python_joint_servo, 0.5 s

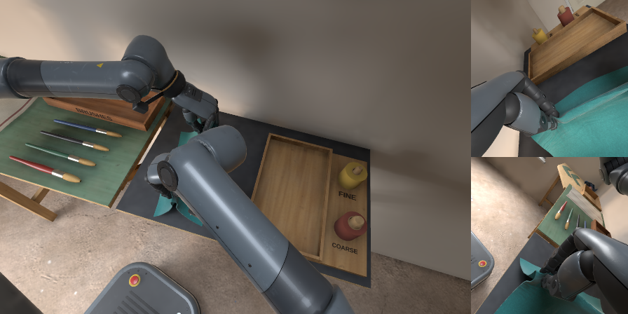R joints 42 60 -53 133 91 -64 -35, 378 -33 920, 0 1 -100, -28 96 1, 0, tips 15 37 122, 24 50 125, 6 50 124, -13 47 121. L joints 48 45 -53 109 65 -59 2, 554 9 923, 0 -1 -100, -45 89 -1, 0, tips 14 -40 124, 24 -51 125, 6 -52 126, -13 -47 121. Torso joints 661. Base. Camera 250 -253 1438, 47 25 -85, 53 -85 5
right.servo_j([0.741, 1.044, -0.918, 2.314, 1.582, -1.112, -0.617])
right.gripper.move(0.000)
right.move_thumb(0.015, 0.037, 0.122)
right.move_index(0.024, 0.050, 0.125)
right.move_middle(0.006, 0.050, 0.124)
right.move_ring(-0.013, 0.047, 0.121)
left.servo_j([0.838, 0.790, -0.926, 1.909, 1.128, -1.038, 0.033])
left.gripper.move(0.000)
left.move_thumb(0.014, -0.040, 0.124)
left.move_index(0.024, -0.051, 0.125)
left.move_middle(0.006, -0.052, 0.126)
left.move_ring(-0.013, -0.047, 0.121)
torso.move(0.661)
base.move(0.000, 0.000, 0.000)

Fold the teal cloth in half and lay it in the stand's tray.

right.servo_j([0.782, 1.093, -0.829, 2.342, 1.691, -1.164, -0.592])
right.move_thumb(0.021, 0.071, 0.105)
right.move_index(0.022, 0.026, 0.112)
right.move_middle(0.006, 0.039, 0.119)
right.move_ring(-0.013, 0.048, 0.121)
left.servo_j([0.907, 0.779, -0.890, 1.916, 1.180, -1.104, 0.056])
left.move_thumb(0.023, -0.081, 0.102)
left.move_index(0.022, -0.026, 0.112)
left.move_middle(0.006, -0.036, 0.118)
left.move_ring(-0.012, -0.047, 0.121)
